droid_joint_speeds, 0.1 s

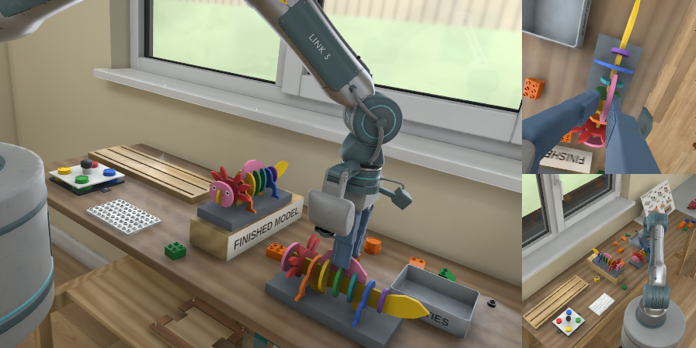R joints 45 55 78 -2 47 -141, 488 -467 109, -3 0 -100, -99 -13 3, 16. Torso joints 202. Base. Camera -80 -763 481, 70 62 -35, 69 -72 10

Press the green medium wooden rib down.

[0.00, -0.15, 0.05, 0.00, 0.09, -0.01, 0.82, 0.000, 0.000, 0.000, 0.00]
